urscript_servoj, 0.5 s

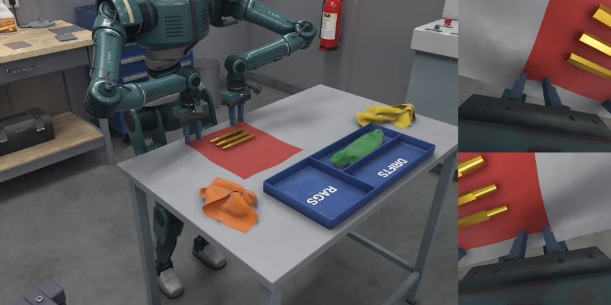R joints 56 37 -98 131 -128 87 103, 241 -97 14, -1 2 -100, -10 -99 -1, 33. L joints 67 35 -109 132 -127 81 110, 243 102 13, 1 0 -100, 13 -99 0, 34. Torso joints 468. Base. Camera 1268 -837 665, -65 57 -49, 67 75 -2
servoj([0.9787, 0.6448, -1.7036, 2.2894, -2.2427, 1.5152, 1.7948]) # right
rq_move(179) # right
servoj([1.1638, 0.6155, -1.8957, 2.2977, -2.2105, 1.4066, 1.9250]) # left
rq_move(176) # left
set_torso([0.468])
set_base([0.000, 0.000, 0.0000])

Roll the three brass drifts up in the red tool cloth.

servoj([0.9759, 0.6449, -1.7023, 2.2788, -2.2370, 1.5066, 1.7852]) # right
rq_move(186) # right
servoj([1.1586, 0.6122, -1.8987, 2.2939, -2.2174, 1.4051, 1.9271]) # left
rq_move(189) # left
set_torso([0.467])
set_base([0.000, 0.000, 0.0004])
